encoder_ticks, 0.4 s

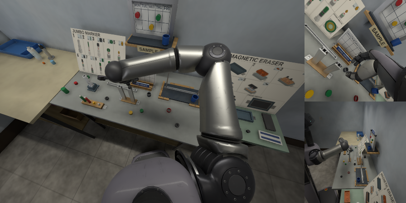R joints 113 20 74 106 -106 -91 113, 489 17 992, 0 0 -100, 88 -47 0, 28, tips 12 19 105, 20 59 105, 5 60 105, -8 34 55. Torso joints 752. Base. Head -12 59. Camera 117 -15 1409, 50 -10 -86, -20 -98 0
3329,2274,2895,3252,840,1013,3329,28,12,19,105,20,59,105,5,60,105,-8,34,55,752,0,0,2048,1914,2718

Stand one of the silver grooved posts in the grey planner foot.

3291,2222,2865,3205,811,1043,3352,22,13,23,104,20,57,105,5,57,105,-8,34,55,752,0,0,2048,1914,2718
